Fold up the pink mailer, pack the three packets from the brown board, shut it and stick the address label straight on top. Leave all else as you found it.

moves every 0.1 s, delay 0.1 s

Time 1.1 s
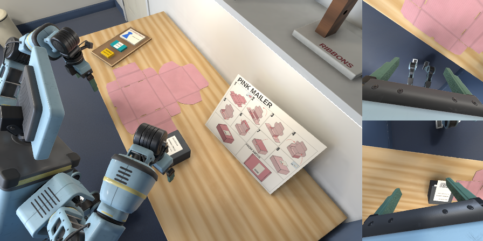C557 R479683320500600500425500566110e445644251 L398680413500600500575500434110e331656437

hold
R500498500 L500498500
R499493499e503497498 L499493499e504502502
R499487499e504492497 L499487499e506500502
R500482499e503485497 L499482499e505493500
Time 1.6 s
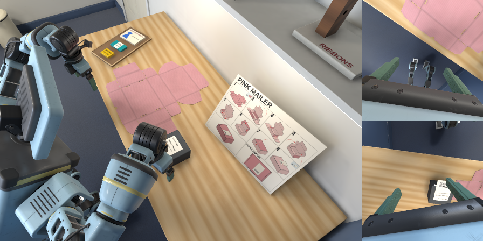C557 R479680319500600501425500566110e446642251 L398677413500600500575500434110e332656437

R500478499e502481498 L499478499e502485497
R499473500e501478499 L500473499501500500500e500478494
R499474500e500478500 L500473500e499476493
R500477500500500499500e499479499 L500477500e498478494
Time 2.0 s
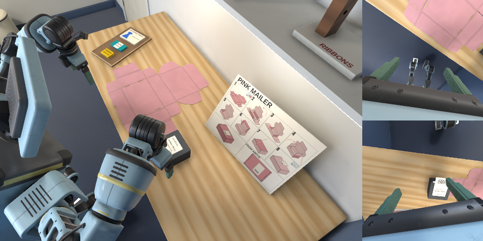C557 R478668319500600501425500566110e446633251 L397664413500600501575501434110e333647435

R501481500e500480499 L500481501e498480496
R501481500e500480499 L500481500e498480496
R500480500e500479500 L500480500e498479496
R500479500e499479500 L501479500e498479496
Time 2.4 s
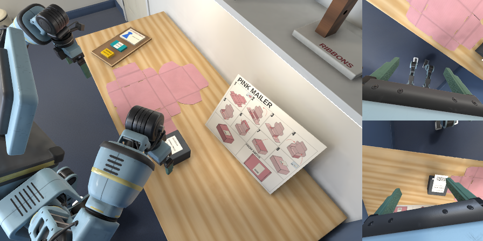C557 R479659319501600501425500566110e446625251 L397656413500600501575501434110e332638433

R500478500e499479500 L501478501e498479496
R500479500e499479501 L500479501e498479496
R500481501e500480500 L500481500e498480497
R500480501e500480501 L500480500e498479497
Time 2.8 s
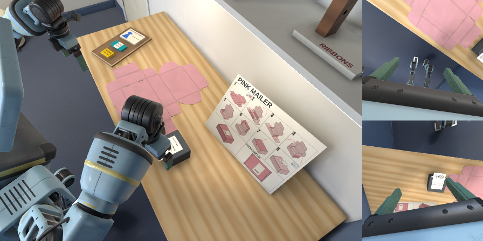C557 R479651319501600501425500566110e446615251 L398647413500600501575501434110e332629431

R501478500e499479501 L501478500e499478496
R501478500e499480501 L500479500e499479496
R500480500e500481501 L500480500e499480497
R500480500500500501500e500481501 L500480501e498480497
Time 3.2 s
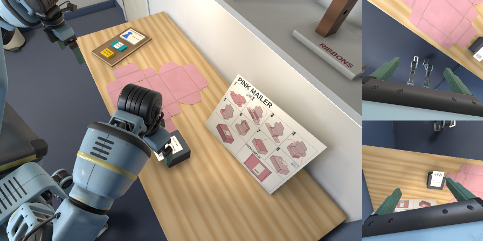C557 R479641319501600501425500566110e446607251 L398638413500600501575501434110e331620429

R500480500e500481501 L501480501e499480497
R501484501e501483500 L501484501499500500500e498482498
R501489501e502486499 L500490500e498485500
Re503493499 L500496501
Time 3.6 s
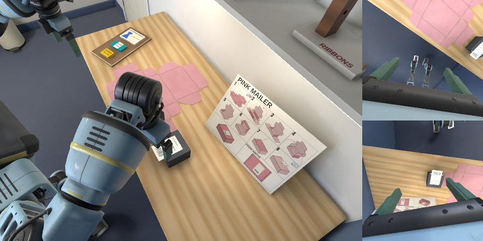C557 R479635320500600501425500566110e446599251 L398632413500600500575500434110e331612428

hold
hold
R500499500
hold
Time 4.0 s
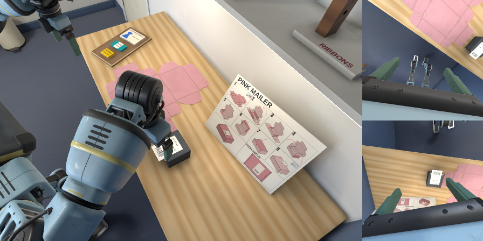C557 R479636320500600501425500566110e447599251 L398632413500600500575500434110e331612428

hold
B500502499
B501505495
B502510490
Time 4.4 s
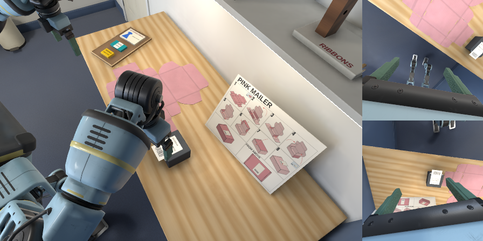C557 R478636319500600501425500566110e446599251 L398632414500600500574500433110e331612429

B503516486
B504521482
B505525478
B506528475
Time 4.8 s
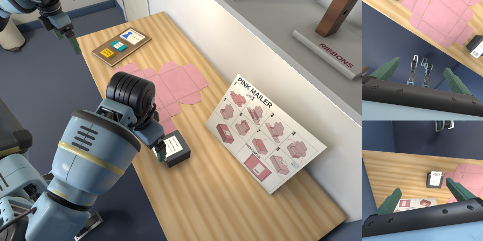C557 R473635318500600501429500571110e437599252 L398632417500600500570500429110e332612436

B507531472
B507534470
B508535468
B508536467
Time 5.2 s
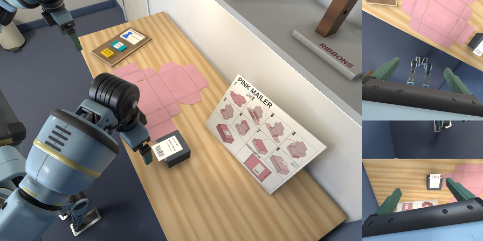C557 R464635317500600501436500577110e423599255 L399632423500600500564500423110e334612447

B508537466
B508537467
B508536468
B507534469
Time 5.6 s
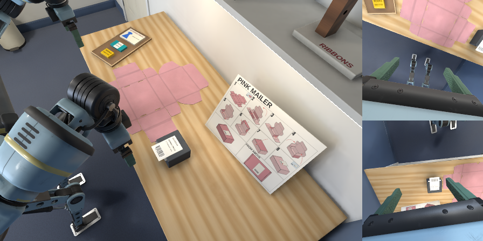C557 R455635318501600501444500583110e408599259 L401632429500600500556500417110e339612459

B507532471
B506529474
B505525478
B504521481
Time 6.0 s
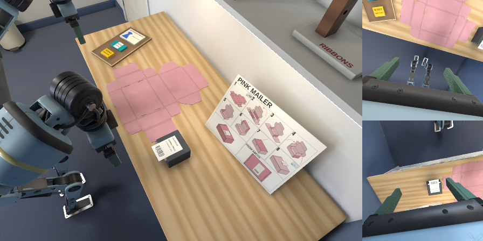C557 R448635318501600501450500587110e396599263 L402632433500600500549500413110e343612468

B503516485
B502512489
B502507494
hold
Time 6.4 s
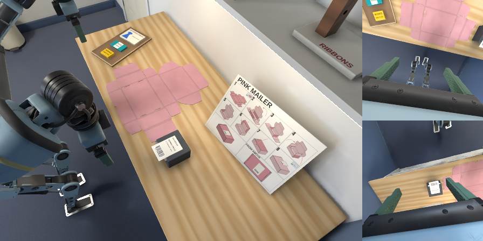C557 R446635318501600501453500588110e391599265 L403632435500600500547500412110e345612472

L501500499
hold
hold
hold
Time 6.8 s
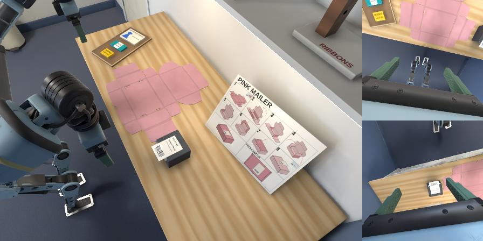C557 R446635318501600501453500588110e391599265 L403632434500600500547500412110e345612472

hold
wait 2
L500500500
L501501500
L504502501500501499500
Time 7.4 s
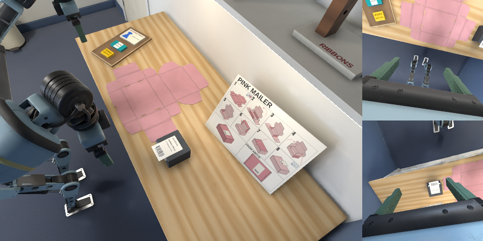C557 R446635318501600501453500588110e391599266 L403632434500600500547500412110e345612472

L507504502499501497500
L511506503499501496500
L514507504498502495500
L517509504498503494500
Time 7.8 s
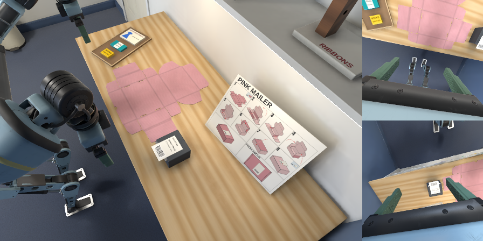C557 R446635318501600501453500588110e391599266 L407634435505600498545496411110e346614473

L520510506499503492500
L523512507499504491500
L526513508499505490500
L529514510499505489500
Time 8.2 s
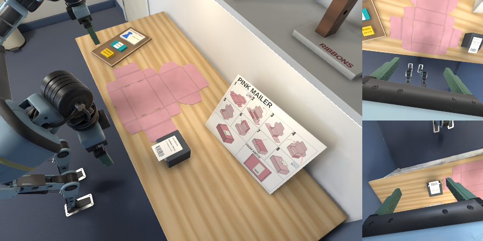C557 R446635318501600501453500588110e391599266 L419640439519598495537488408110e347618475

L531514512500506487500e499511508
L533515515501506486500
L534516517503507485500
L536516518504508484500
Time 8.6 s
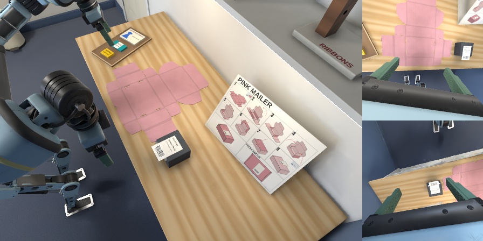C557 R446635318501600501453500588110e391599265 L433647445538592494525484405110e347624478

L537516520505509483500
L537516522507509482500
L536515524510510481500
L535515525512511480500
